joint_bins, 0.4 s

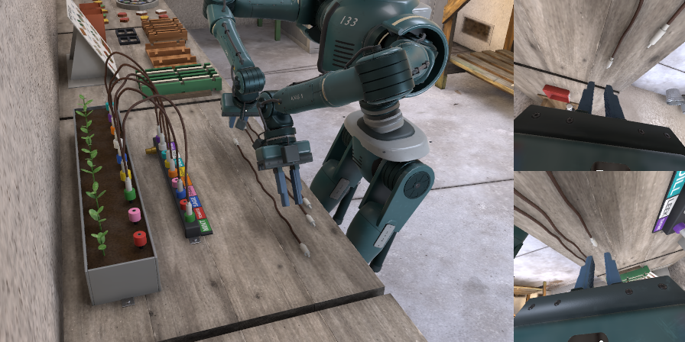R joints 98 10 -115 107 93 -100 13, 354 -113 100, 1 -58 -81, 99 -11 9, 19. L joints 111 49 -130 124 77 -95 -12, 361 324 117, 0 56 -83, -100 -7 -5, 19. Torso joints 420. Base. Camera 729 1196 744, -27 -82 -51, -95 31 0

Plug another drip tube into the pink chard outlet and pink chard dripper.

110 116 101 120 117 123 112 45 91 99 109 116 103 121 154 45 127 128 128 128
